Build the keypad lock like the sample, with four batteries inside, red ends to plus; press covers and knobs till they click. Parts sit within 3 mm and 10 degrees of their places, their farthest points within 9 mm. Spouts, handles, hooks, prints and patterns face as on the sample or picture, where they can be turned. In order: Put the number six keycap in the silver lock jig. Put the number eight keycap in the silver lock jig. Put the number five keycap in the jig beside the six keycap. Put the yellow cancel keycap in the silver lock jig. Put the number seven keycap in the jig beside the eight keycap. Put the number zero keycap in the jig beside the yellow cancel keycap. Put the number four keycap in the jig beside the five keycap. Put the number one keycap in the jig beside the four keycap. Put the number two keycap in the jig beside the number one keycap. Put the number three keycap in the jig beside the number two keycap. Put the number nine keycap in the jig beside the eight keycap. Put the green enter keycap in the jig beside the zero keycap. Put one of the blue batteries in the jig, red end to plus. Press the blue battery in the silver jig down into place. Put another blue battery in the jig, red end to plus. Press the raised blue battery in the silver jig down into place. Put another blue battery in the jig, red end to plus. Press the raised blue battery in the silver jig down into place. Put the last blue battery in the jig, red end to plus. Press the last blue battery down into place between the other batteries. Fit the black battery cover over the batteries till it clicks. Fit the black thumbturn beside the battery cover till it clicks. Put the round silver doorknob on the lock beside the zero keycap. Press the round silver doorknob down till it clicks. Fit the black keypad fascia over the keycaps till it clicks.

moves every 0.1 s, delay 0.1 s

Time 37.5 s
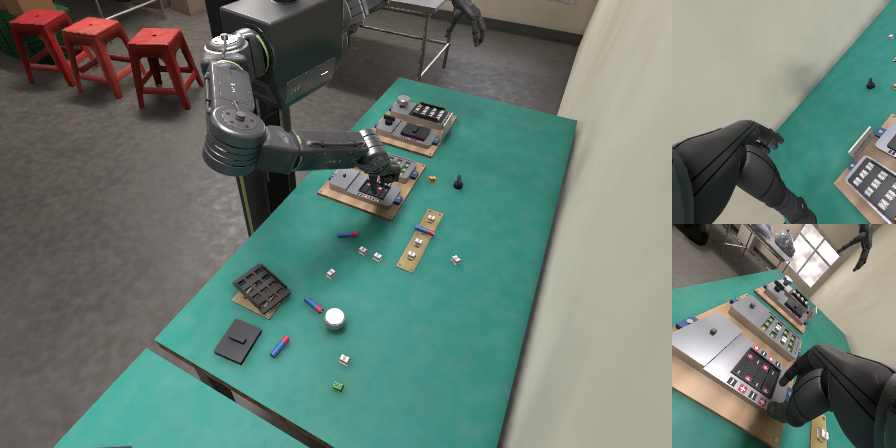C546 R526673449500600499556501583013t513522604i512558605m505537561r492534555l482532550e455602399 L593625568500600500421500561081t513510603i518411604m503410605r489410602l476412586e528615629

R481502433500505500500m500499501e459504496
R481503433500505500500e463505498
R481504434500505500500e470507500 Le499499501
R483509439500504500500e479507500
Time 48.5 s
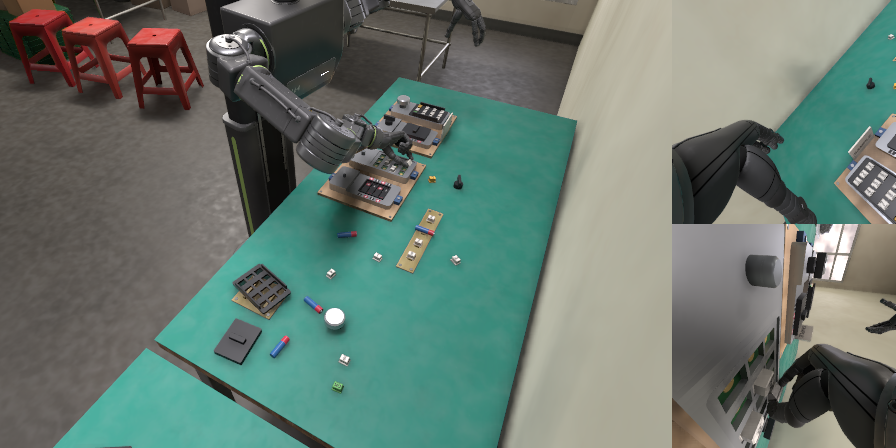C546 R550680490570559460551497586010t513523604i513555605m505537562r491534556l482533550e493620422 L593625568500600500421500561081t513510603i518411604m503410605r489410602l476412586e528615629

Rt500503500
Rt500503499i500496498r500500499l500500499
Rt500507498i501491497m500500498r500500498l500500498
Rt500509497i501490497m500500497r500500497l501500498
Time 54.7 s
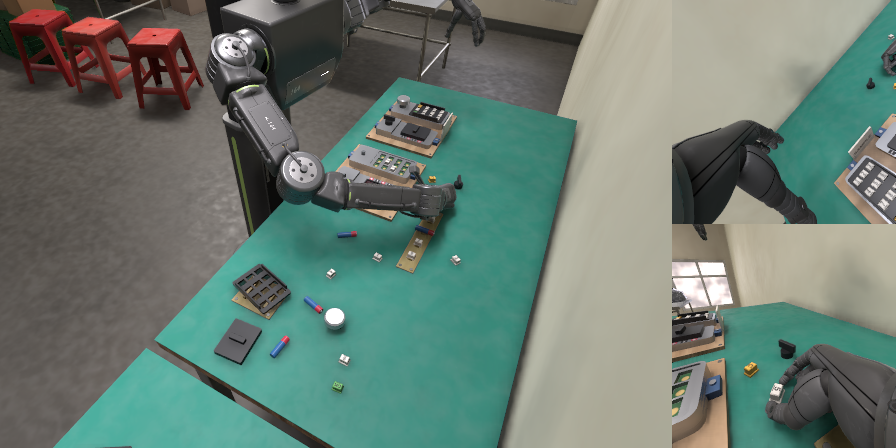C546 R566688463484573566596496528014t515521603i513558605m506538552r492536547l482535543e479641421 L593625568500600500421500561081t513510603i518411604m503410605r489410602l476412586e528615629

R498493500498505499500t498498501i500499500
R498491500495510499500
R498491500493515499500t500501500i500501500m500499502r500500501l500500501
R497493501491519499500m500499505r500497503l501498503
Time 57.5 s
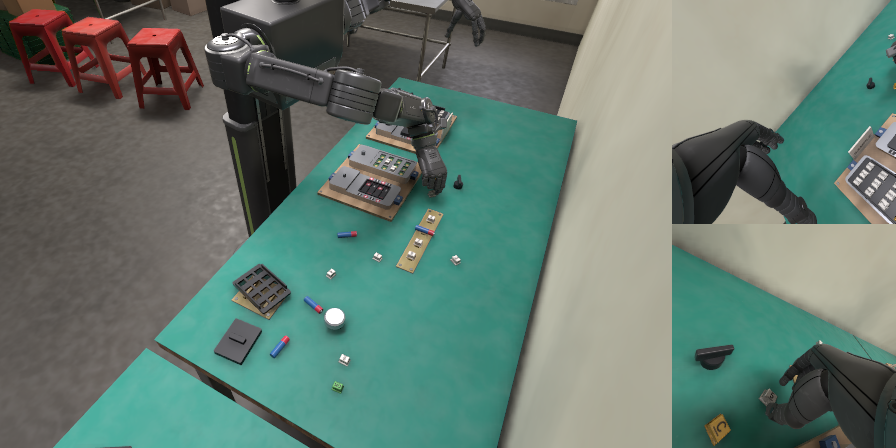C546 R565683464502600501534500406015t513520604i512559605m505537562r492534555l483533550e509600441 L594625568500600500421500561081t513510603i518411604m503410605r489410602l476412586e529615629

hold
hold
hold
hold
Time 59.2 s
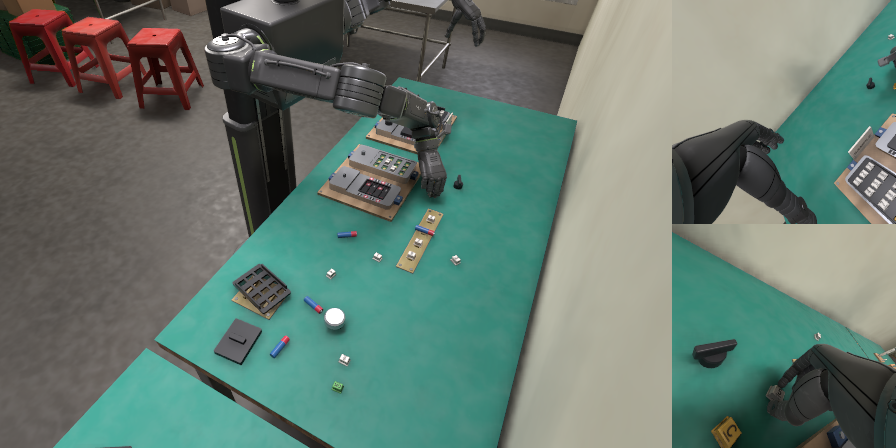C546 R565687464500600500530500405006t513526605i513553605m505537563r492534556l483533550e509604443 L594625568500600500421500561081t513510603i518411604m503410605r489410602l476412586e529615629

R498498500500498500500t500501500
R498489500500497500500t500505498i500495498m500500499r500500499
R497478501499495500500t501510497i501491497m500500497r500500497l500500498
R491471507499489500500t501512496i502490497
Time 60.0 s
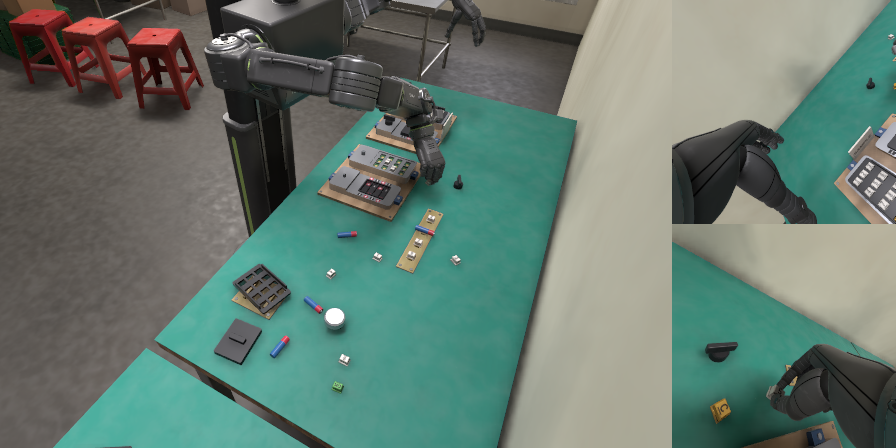C546 R562677467501600499546499411000t512531604i514550605m505537558r492534552l482533547e507596439 L593625568500600500421500561081t513510603i518411604m503410605r489410602l476412586e529615629

R467486532499474500500e495488494
R467488533499475500500m500500498r500500498l500500498e496493494
R467491533500475500500m500500498r500500498e497497495
R468497532500475500500e498503495
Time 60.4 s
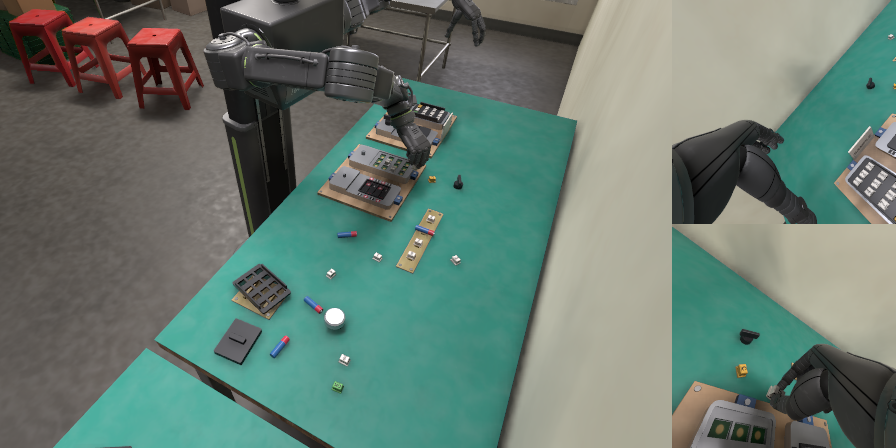C546 R551672479502600498572498430000t512530604i513550605m505537555r492534550l482533545e505591436 L594625568500600500421500561081t513510603i518411604m503410605r489410602l476412586e529615629

R470504529500476500500e500509498
R479514520500482499500m500501498r500501499l500501499e501517498
R487520511500489499500e502522500
R494517504
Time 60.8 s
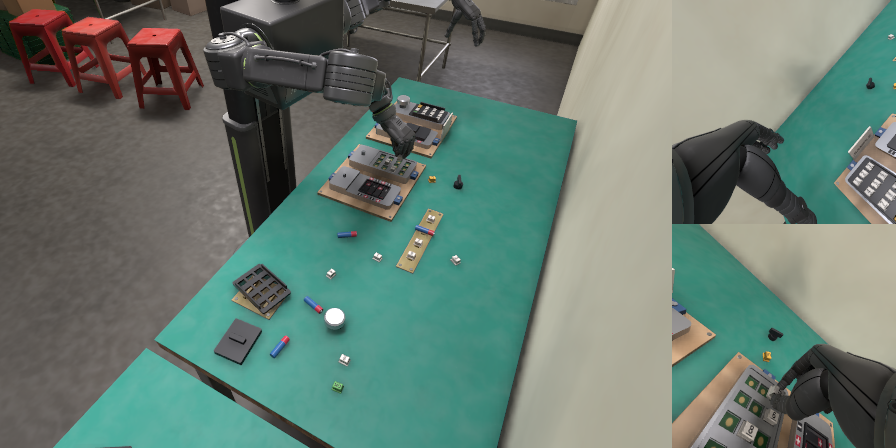C546 R543674487503600498586497449001t512530604i513550605m506538553r492534548l482533544e505595435 L593625568500600500421500561081t513510603i518411604m503410605r489410602l476412586e529615629

R497510501
Rr499501499l500501499
R499501500
R499500500
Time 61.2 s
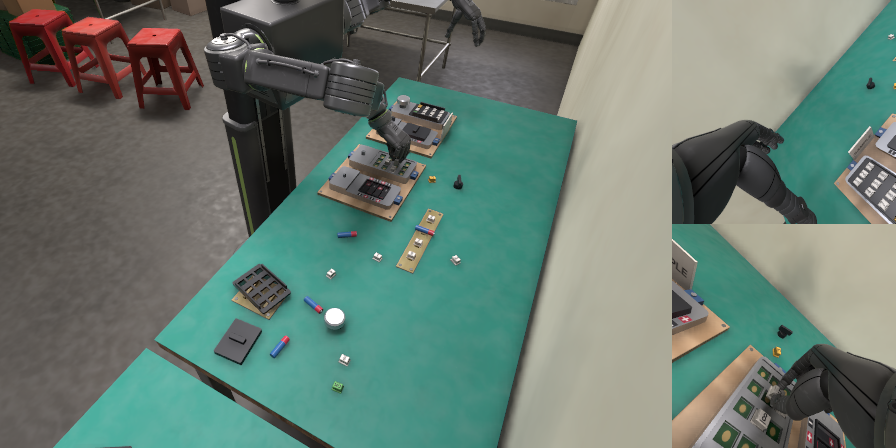C546 R542677488503600499587497452001t512530604i513550605m506538552r492535548l482534543e505597435 L594625568500600500421500561081t513510603i518411604m503410605r489410602l476412586e529615629

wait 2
R499500500500501500500
R498502500500502500500
R498504500
R498505500
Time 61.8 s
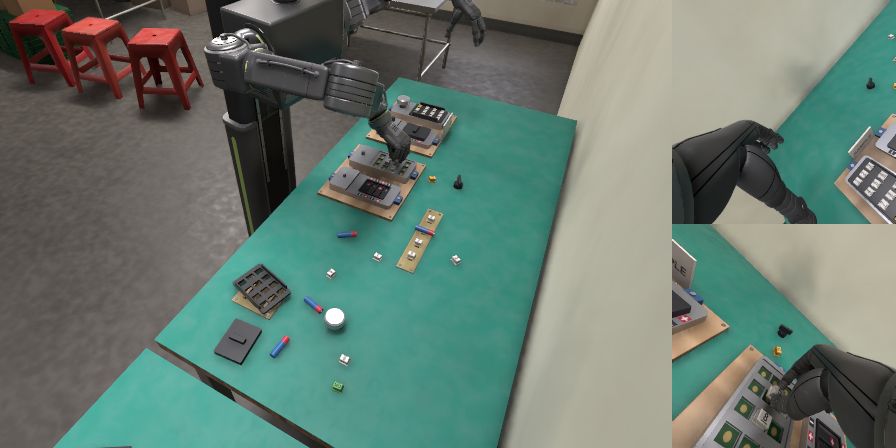C546 R542678488503600499587497451001t512530604i513550605m506538552r491535547l482535543e505598435 L593625568500600500421500561081t513510603i518411604m503410605r489410602l476412586e529615629

R499506500
R499506500
hold
hold
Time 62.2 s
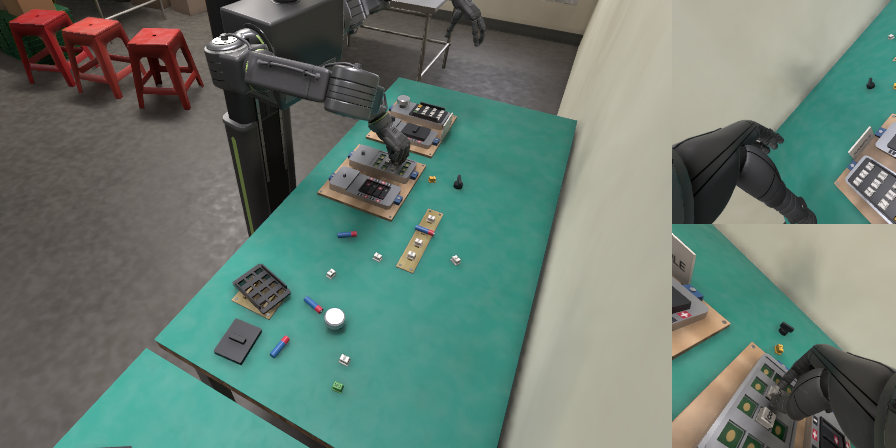C546 R542680488503600499587497450001t512530604i513550605m506538552r491535547l482535543e506600436 L593625568500600500421500561081t513510603i518411604m503410605r489410602l476412586e529615629

hold
hold
R499500500t501508498i501492498r500501500
Rt500503499i500497499
Rt500499500i500501500r500499500
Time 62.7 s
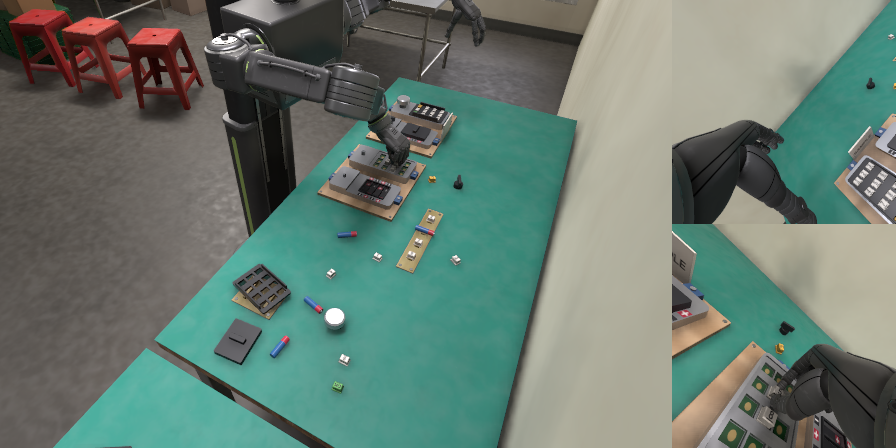C546 R542680488503600499587497450001t512530604i513550605m506538552r491535547l482535543e506600436 L593625568500600500421500561081t513510603i518411604m503410605r489410602l476412586e529615629

R498500500t500499500r500499500
Rt500498500i500502500
R498499500
R499497500
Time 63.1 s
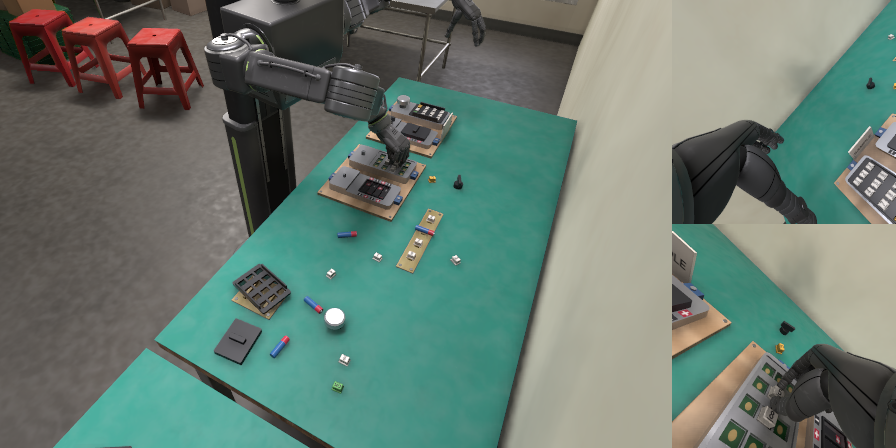C546 R542680488503600499587497450004t512528604i513552605m506538552r491535547l482535543e506600436 L594625568500600500421500561081t513510603i518411604m503410605r489410602l476412586e529615629

R499495500t501498500m500500502r500500502l500499502
R500487499501499500500i500501500m500499506r500499505
R503481498501496500500t500498500m500499504l500499505
R514481495501490500500m500499505l500500503e494476494
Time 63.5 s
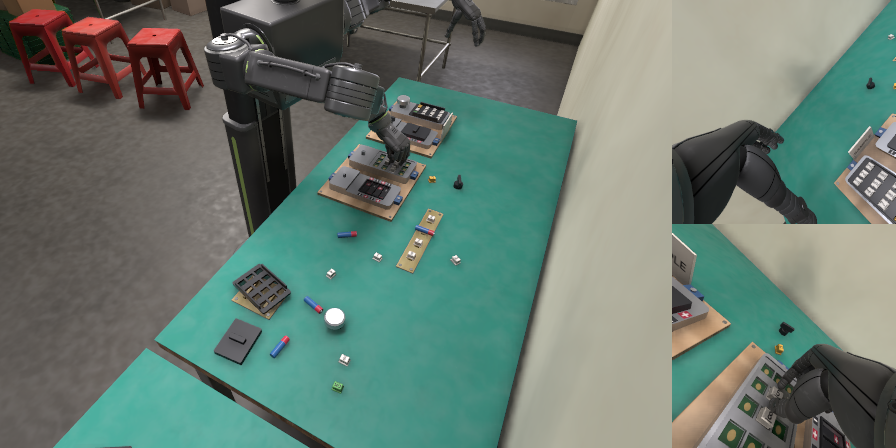C546 R542679488503600499587497450006t513526604i513553605m506537555r491534550l482534544e505599435 L594625568500600500421500561081t513510603i518411604m503410605r489410602l476412586e529615629

R525487491500484501500t500499500m500500504r500500502l500500502e492479490
R534493488500479501500m500500504l500500501e490489486
R539498486500477501500r500500502l500500501e488504481
R540501485500476501500m500500502l501500501e488516480
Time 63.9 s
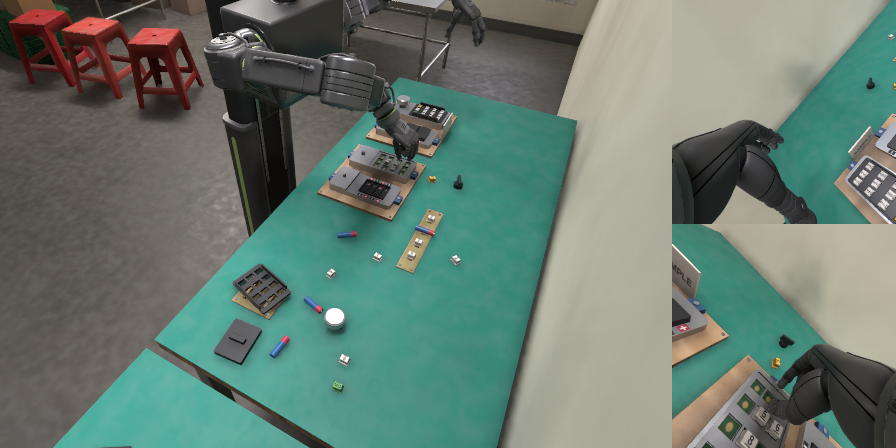C546 R548674486502600500593498463007t513525604i513554605m506537561r492534553l481534547e503593432 L593625568500600500421500561081t513510603i518411604m503410605r489410602l476412586e529615629

R540504484500476501500r500500502l501500501e489523482
R538507485500476500500e491521486
R535512486500477500500l500500501e497516495
R525518490500483499500
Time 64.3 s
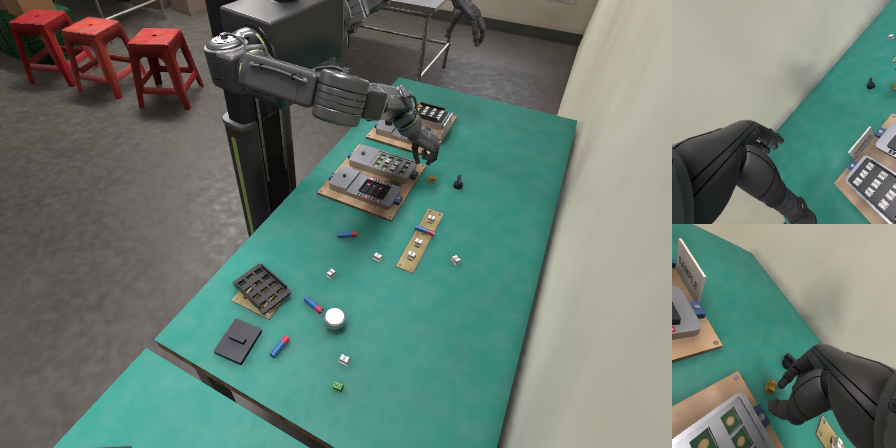C546 R563676481499600500600501491007t513525604i513554605m506537562r492534555l482533549e500599427 L593625568500600500421500561081t513510603i518411604m503410605r489410602l476412586e528615629

R514521494e500520500
R504517498e499519499
R500510499
hold
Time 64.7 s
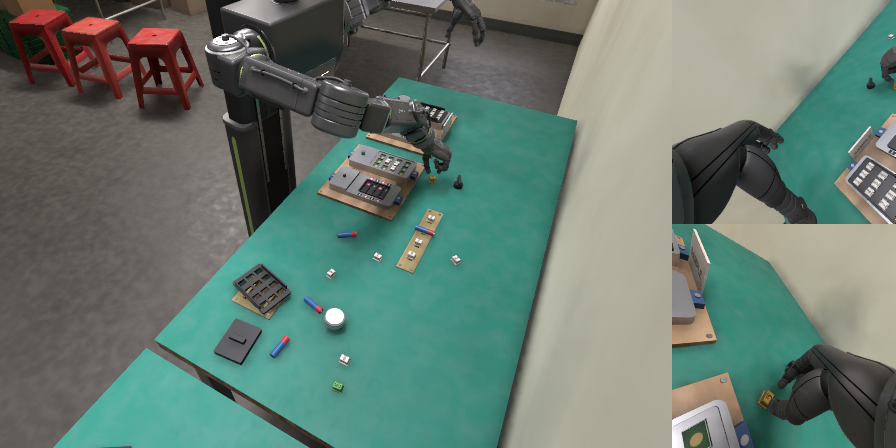C546 R568682479500600500600500503007t513525604i513554605m506537562r492534556l482533549e499605426 L594625568500600500421500561081t513510603i518411604m503410605r489410602l476412586e529615629

R499501500500500500500
hold
hold
hold
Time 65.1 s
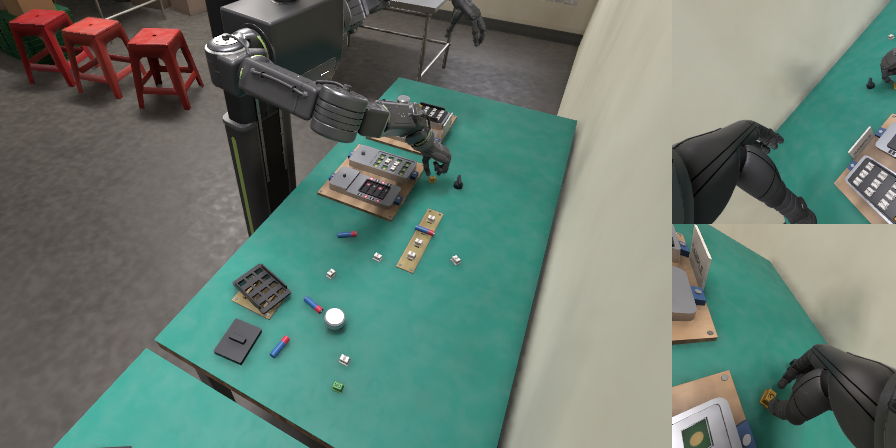C546 R568682479500600500600500503007t513525604i513554605m506537562r492534556l482533549e499605427 L594625568500600500421500561081t513510603i518411604m503410605r489410602l476412586e528615629

R499504500t500497500i499504500
R499508500500499500500t500496500
R499511500
R499511499
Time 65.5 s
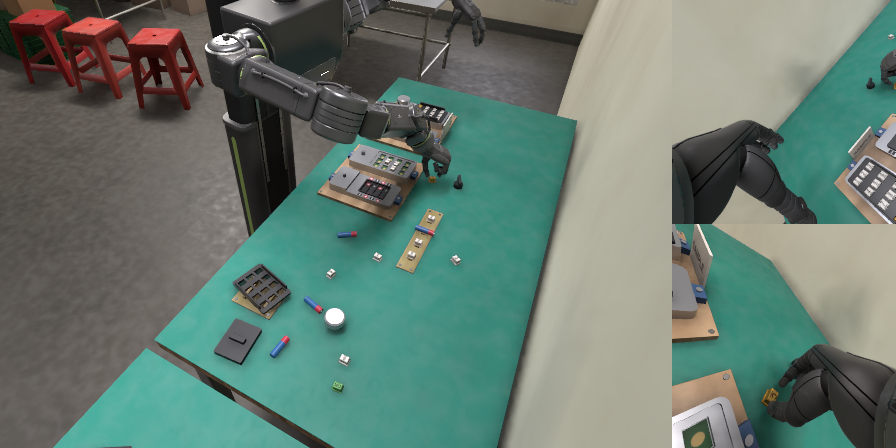C546 R568684479500600500600500503012t512522604i512557605m506537563r492534556l482533549e500607427 L593625568500600500421500561081t513510603i518411604m503410605r489410602l476412586e528615629

Ri500501500
hold
R498501500
hold
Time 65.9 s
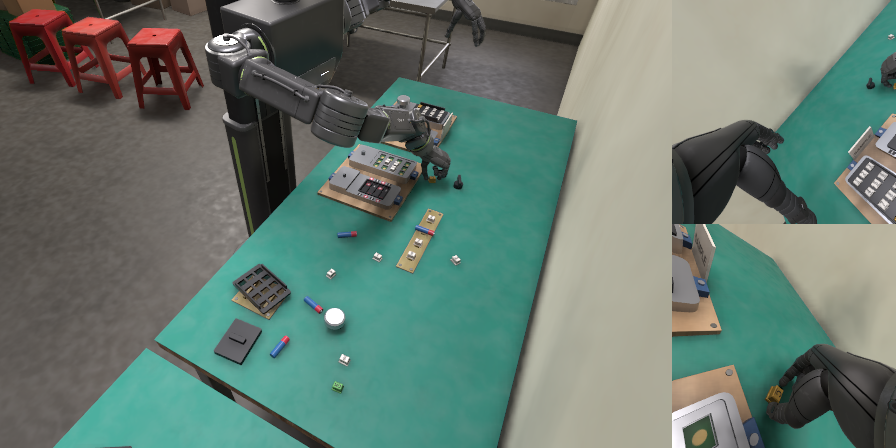C546 R568686479500600500600500504013t512521604i512558605m506537563r492534556l482533549e500608427 L593625568500600500421500561081t513510603i518411604m503410605r489410602l476412586e528615629

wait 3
R499499500500499500500t500503500i500498500l501499501
R499499500500498500500t500505500i500496500
Ri500496500
R499498500t500504500i500495500
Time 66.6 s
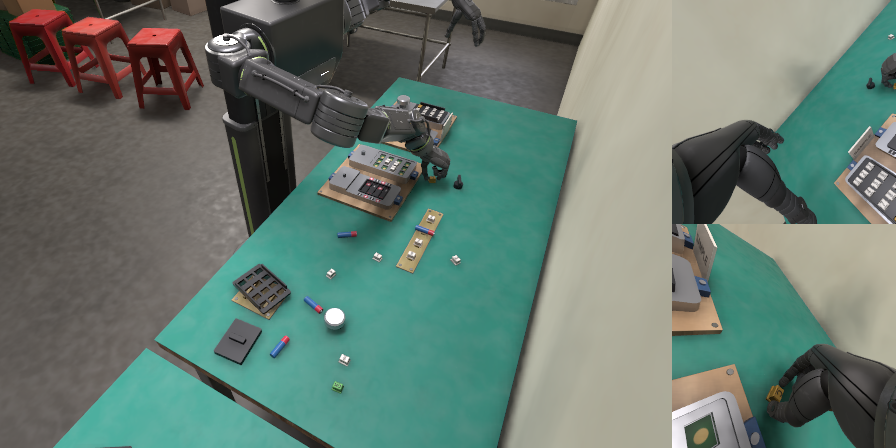C546 R568686479500600500600500504010t513523604i513556605m506537563r492534556l482533550e500608427 L593625568500600500421500561081t513510603i518411604m503410605r489410602l476412586e528615629

R499488500500498499500t500501500i500499500
R498478500500495499500t501505499i501494499m500500499r500500499l500500499
R494469502500489499500t501510497i502490497m500500497r500500497l500500498
R489467505500483500500t501511496i502489496e494468493
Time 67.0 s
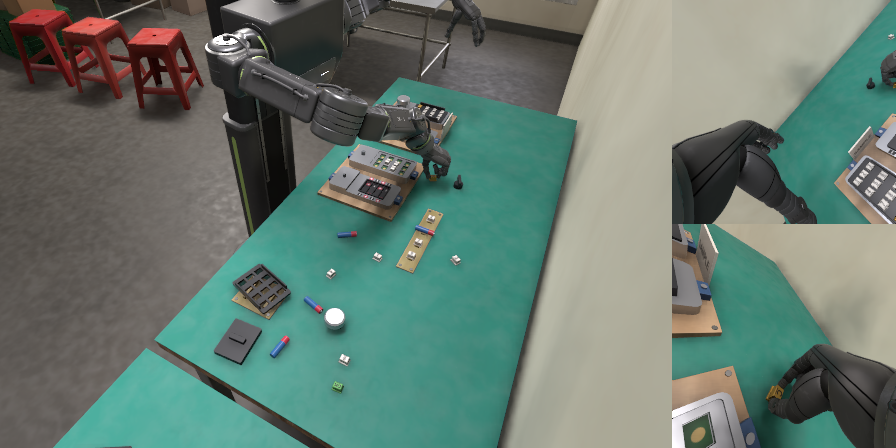C546 R568683479500600500600500508005t513527604i513552605m506537562r492534555l482533550e499604426 L594625568500600500421500561081t513510603i518411604m503410605r489410602l476412586e528615629

R481471510500478500500t501512496i502489496m500500497l501500498e490472489
R474477514500475500500t501511497m500500497r500500498l501500498e488484487
R469484518501474500500r500500498e487490486
R466488519501474500500m500500497r500500498l500500498e489490489
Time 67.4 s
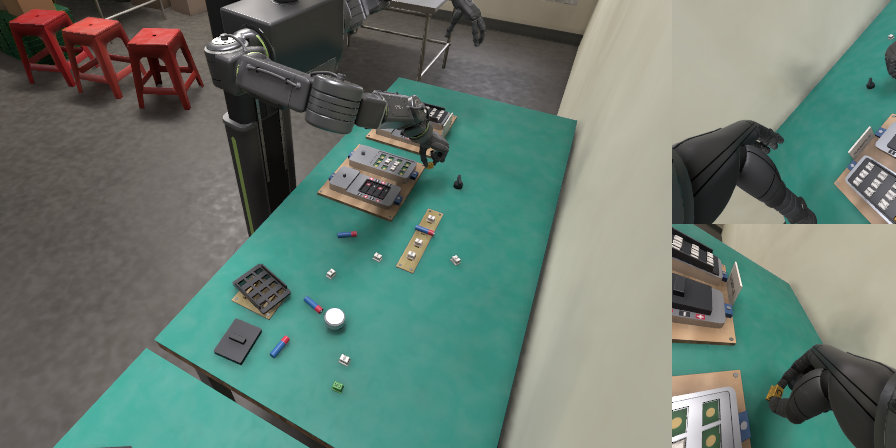C546 R562674482501600499595500531004t513527604i514552605m506537558r492534552l483533547e495598422 L594625568500600500421500561081t513510603i518411604m503410605r489410602l476412586e528615629

R465491520501474499500e492488493
R464493520501475499500m500500497r500500498l500500498e492490493
R464494521501475500500e494494495
R463495520501474500500m500500498r500500498l500501498
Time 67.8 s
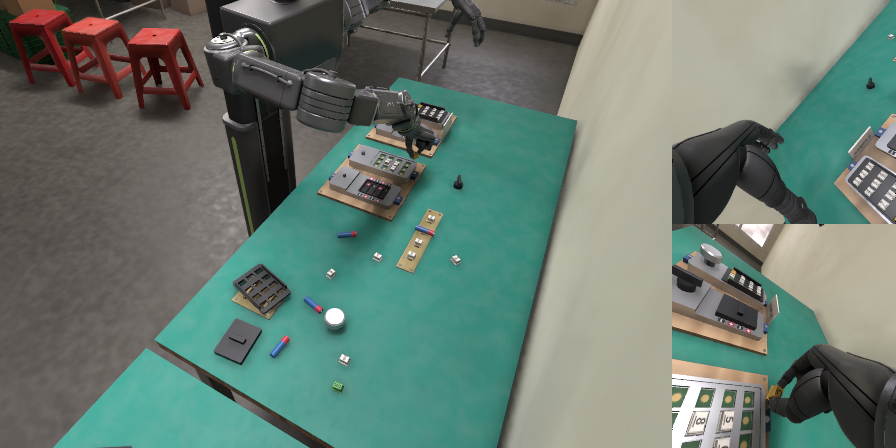C546 R552671488502600500583498556004t513527604i514552605m506537555r492533550l482533545e492595419 L593625568500600500421500561081t513510603i518411604m503410605r489410602l476412586e528615629

R463496520501474500500
R464498520501474500500e500489502
R465503520501475500500m500501499r500501499l500501499e501498501
R468509518500476500500e501509499
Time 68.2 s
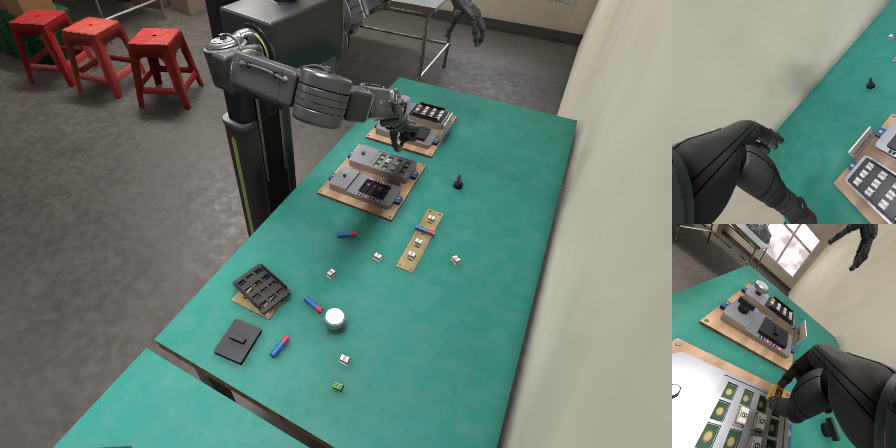C546 R542670494502600501567498574004t513527604i514552605m506537553r492533548l482534543e492593419 L593625568500600500421500561081t513510603i518411604m503410605r489410602l476412586e528615629

R477516513500482500500e501522498
R486521507e501525498
R494518503r500501499l500501500
hold
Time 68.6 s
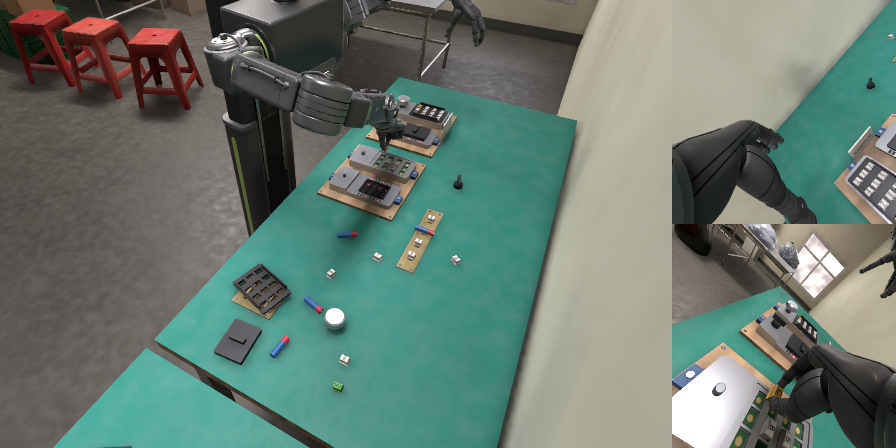C546 R534675499501600502549498587004t513527604i514552605m506538552r492534548l482535543e492599418 L593625568500600500421500561081t513510603i518411604m503410605r489410602l476412586e529615629

hold
hold
hold
hold
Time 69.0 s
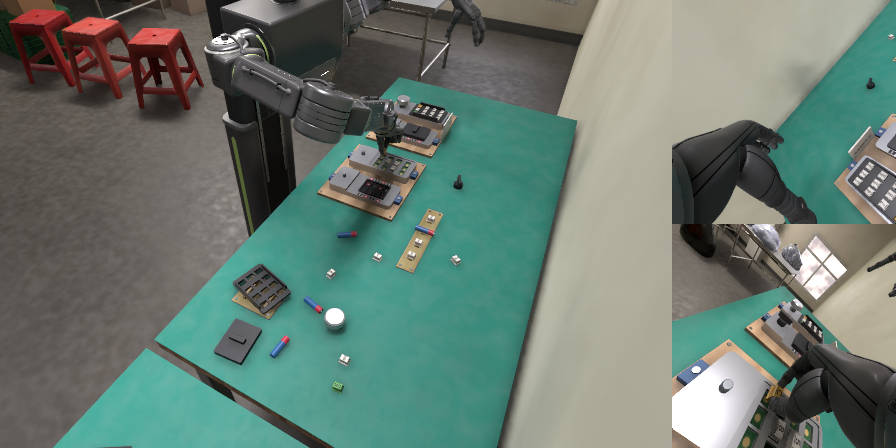C546 R534677499501600502548498588004t513527604i514552605m506538552r492535547l482535543e492600419 L593625568500600500421500561081t513510603i518411604m503410605r489410602l476412586e529615629

R498501499499501500500
R497502499498502499500
R497504500t502511497i501490497r499501500
R498505500
R499506500499501500500
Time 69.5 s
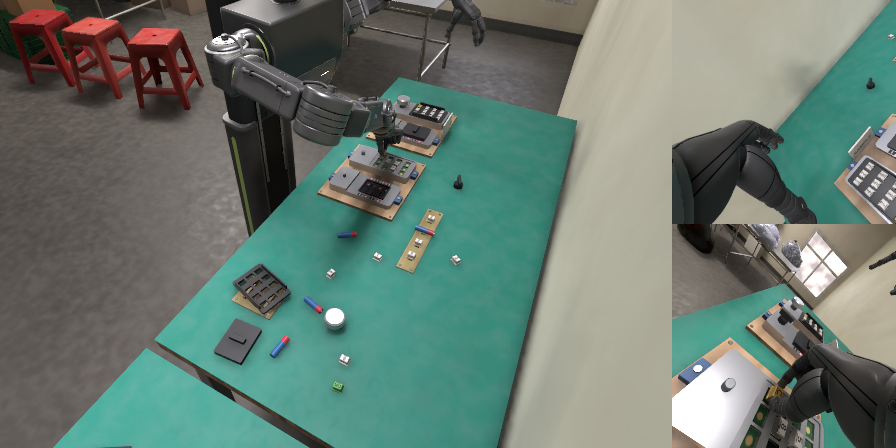C546 R533678499502600500550499587004t513528604i513552605m506538552r491536547l482535543e492602418 L593625568500600500421500561081t513510603i518411604m503410605r489410602l476412586e529615629

R499505500
R499504500
hold
hold
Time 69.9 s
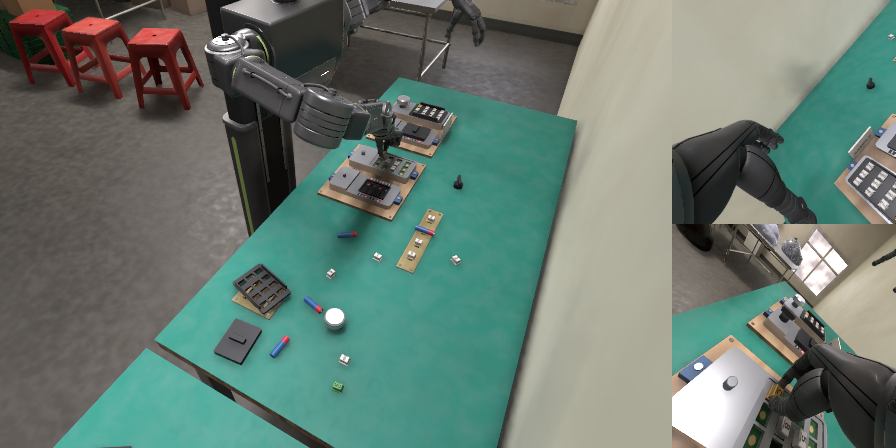C546 R534680499501600500550500587004t514528604i513552605m506538552r491536547l482535543e492603419 L593625568500600500421500561081t513510603i518411604m503410605r489410602l476412586e529615629

hold
hold
Rt501506498i501494498
R498500500t500501500i500500501
Rt500499500i500501500
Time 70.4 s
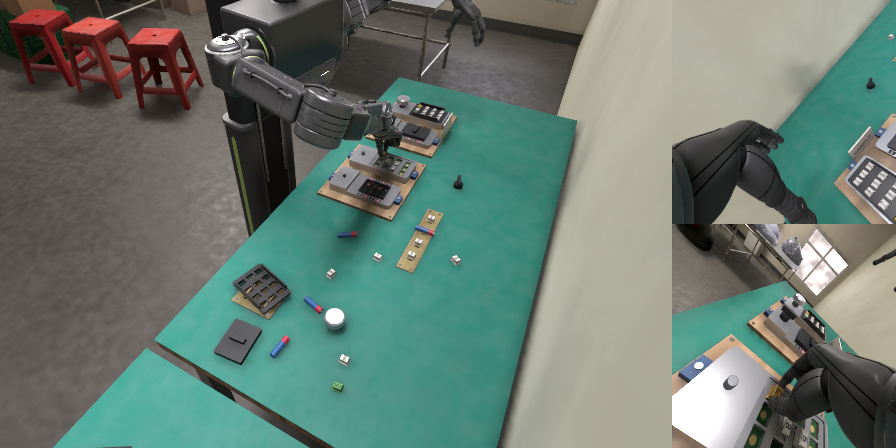C546 R534680499501600500550500587005t514527604i513552605m506538552r491536547l482535543e492603419 L593625568500600500421500561081t513510603i518411604m503410605r489410602l476412586e529615629

Rt500498500i500501500
Rt500498500i500502500
R499499500t500498500i500503500
R499497500t500498500i500504500
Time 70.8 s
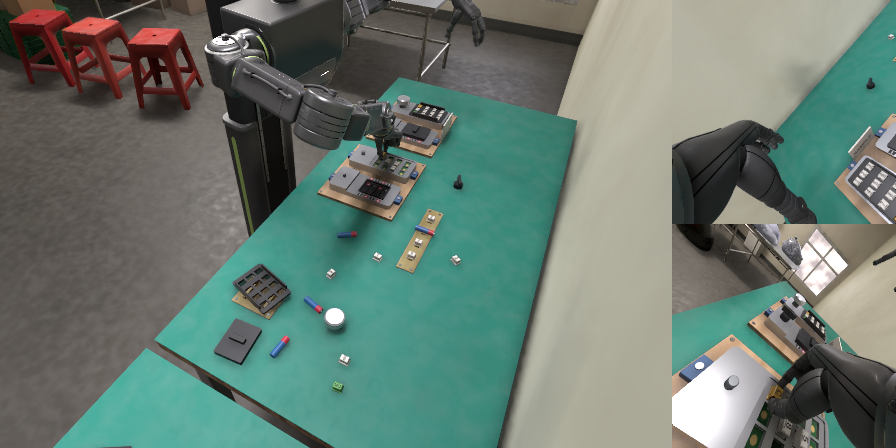C546 R533680499502600500550500587008t513525605i513553605m506538552r491536547l482535543e492603419 L593625568500600500421500561081t513510603i518411604m503410605r489410602l476412586e529615629

R499495500i500505500
R499487500
R499479497t500498500i500501500m500499504r500498502l500500502
R502476482m500499505r500498505l500498504
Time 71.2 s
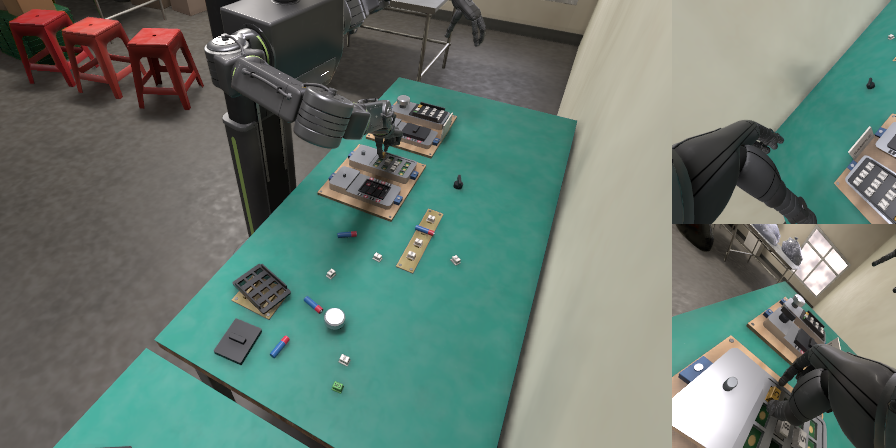C546 R533678499502600500550500587012t513523605i513558605m506538553r491536547l482535543e492601418 L594625568500600500421500561081t513510603i518411604m503410605r489410602l476412586e529615629

R506479465500499500500i499499500m500500505r500500504l501497504
R509486449m499500505r500500503l501499504
R512492439m499500505l500500502
R512497434500499500500m500500502r500500502
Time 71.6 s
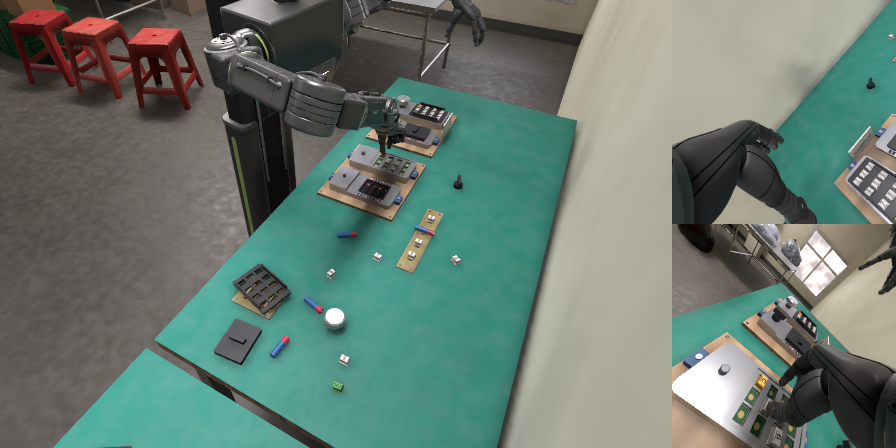C546 R536672488501600499549500587013t513522604i513558605m505537559r491534552l482533548e485594413 L593625568500600500421500561081t513510603i518411604m503410605r489410602l476412586e529615629

R512500432m500500502l500500501
R512502432r500500502
R512502432500498501500
R512502432l501500501e477519488
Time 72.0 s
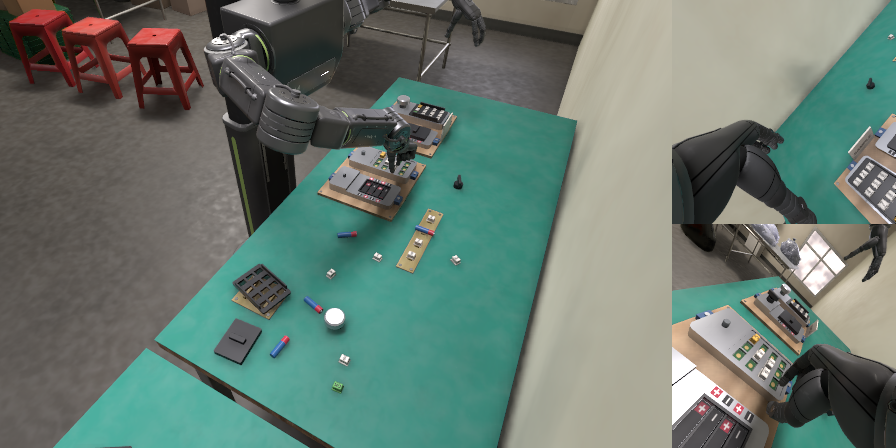C546 R539672470501600500549500587013t513522605i513558605m505537562r491534554l482533549e476599407 L593625568500600500421500561081t513510603i518411604m503410605r489410602l476412586e529615629

R512502432r500500501
R512502432500499500500
R512502432
R512502432500499500500
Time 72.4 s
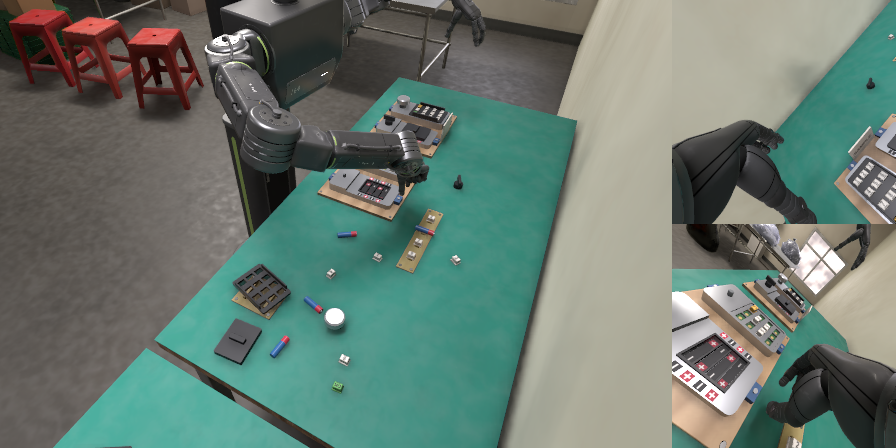C546 R544673446500600500548500588013t513521605i513558605m505537562r491534555l482533550e468606403 L593625568500600500421500561081t513510603i518411604m503410605r489410602l476412586e529615629

R512504432e504511503
R510508437
R509514446499499500500
R506519464
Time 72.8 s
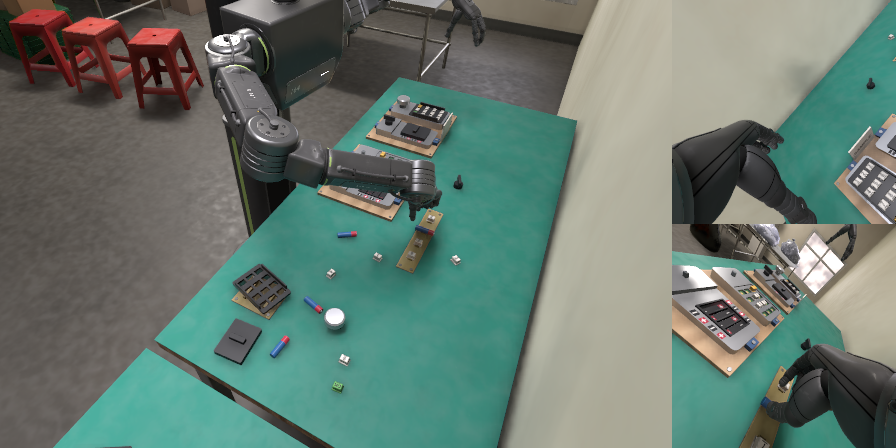C546 R548674427500600501547499588013t513521605i513558605m505537562r491534555l482533550e469609403 L594625568500600500421500561081t513510603i518411604m503410605r489410602l476412586e528615629

R503522480
R500517492
R499510498
hold
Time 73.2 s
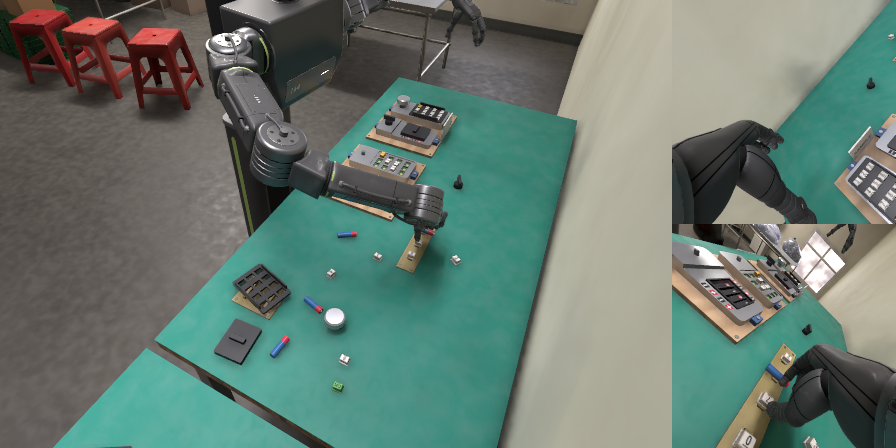C546 R550680418500600500546500589013t513521605i513558605m505537562r491534555l482533550e472614406 L594625568500600500421500561081t513510603i518411604m503410605r489410602l476412586e528615629

hold
R499500500
hold
R499500500t499502500i500498500
R499504500t500505499i501495499
R499509500500501500500t500501500i500498500
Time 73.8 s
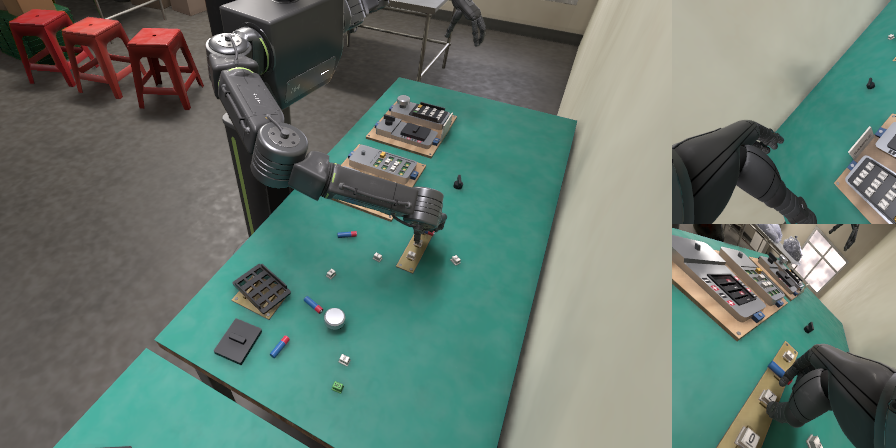C546 R550681418500600500546500589011t513522604i513557605m505537562r491534555l482533550e472615406 L594625568500600500421500561081t513510603i518411604m503410605r489410602l476412586e528615629

R499512500
R499511500
R499508500
hold
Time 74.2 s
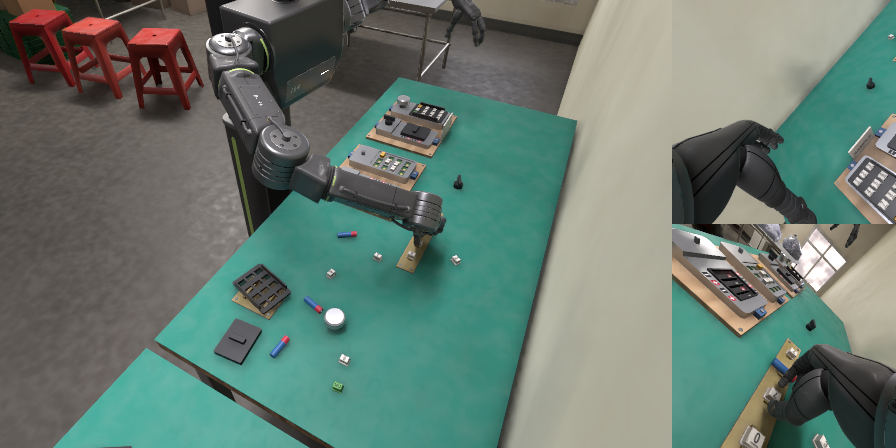C546 R550685418500600500547500588010t513523604i513555605m505537562r491534555l482533550e473617406 L594625568500600500421500561081t513510603i518411604m503410605r489410602l476412586e528615629

hold
hold
hold
Rt500504500i500495500
hold
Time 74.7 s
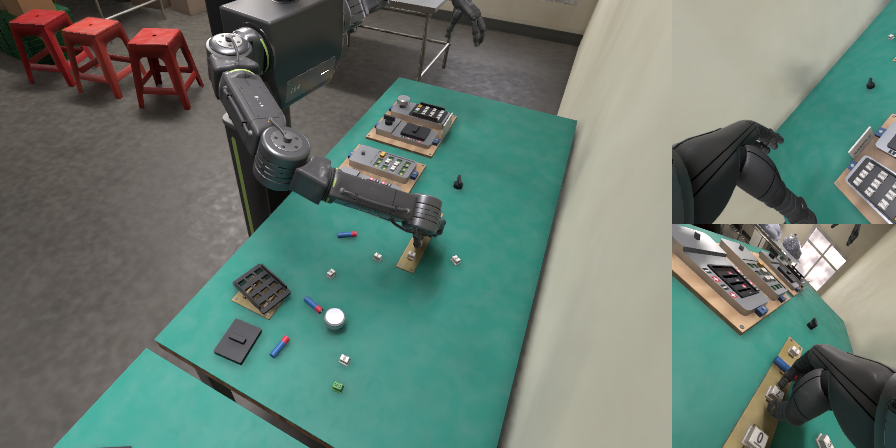C546 R550686418500600500547500588009t513524604i513554606m505537562r491534555l482533550e473617407 L593625568500600500421500561081t513510603i518411604m503410605r489410602l476412586e528615629

Rt500505500i501494500
Rt500504500
Rt500503499i501496499
Rt500507498i501492497m500500498r500500498l500500499
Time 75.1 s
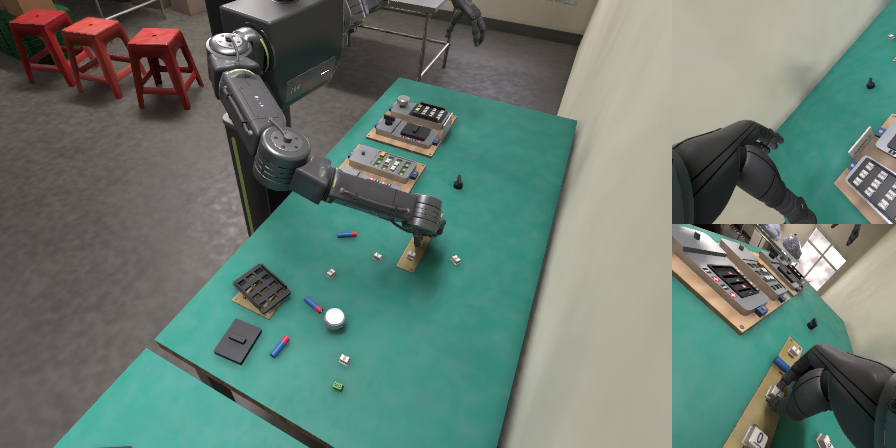C546 R550686418500600500547500588002t513528605i514550606m505537562r491534555l482533550e473617407 L593625568500600500421500561081t513510603i518411604m503410605r489410602l476412586e528615629

Rt501511496i502488495m500500497l500500498
Rr500500498
R499497500t501511496m500500497r500500498l501500498
R499494500r500500498l501500498
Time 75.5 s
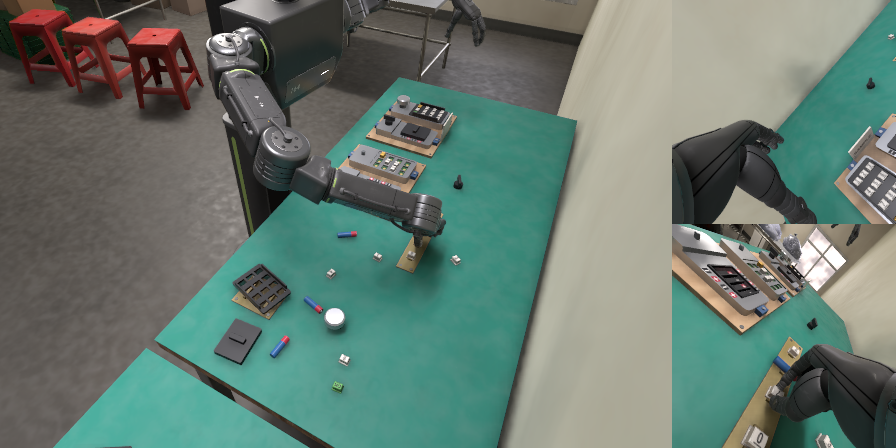C546 R550686418500600500547500588001t513529604i514548605m505537559r491534553l482533548e473617407 L594625568500600500421500561081t513510603i518411604m503410605r489410602l476412586e528615629

R499487500m500500497r500500498
R498478500500499500500r500500498l500500498
R497473508501494500500e500484497
R495474521501487500500m500500498r500500498l500500498
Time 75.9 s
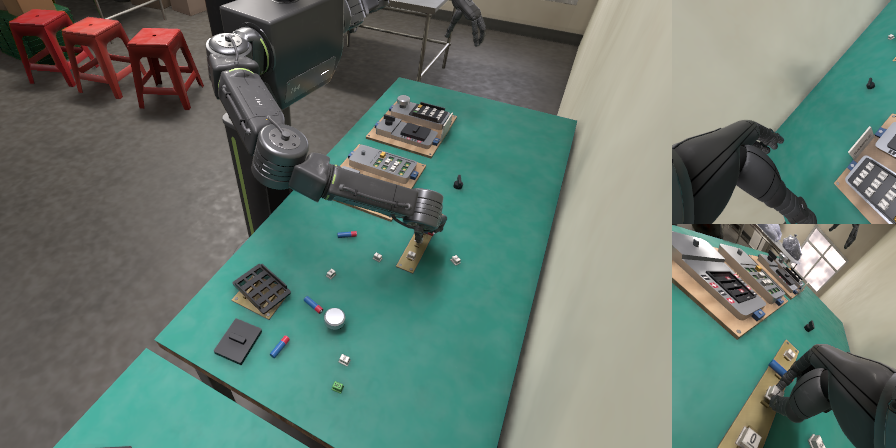C546 R550681418500600500547500588001t513529604i514548605m505537556r492534551l482533546e472615406 L593625568500600500421500561081t513510603i518411604m503410605r489410602l476412586e528615629

R494480533501481500500
R493486541501477500500m500500498r500501498l500501498
R493491544501475500500
R493494545501474500500
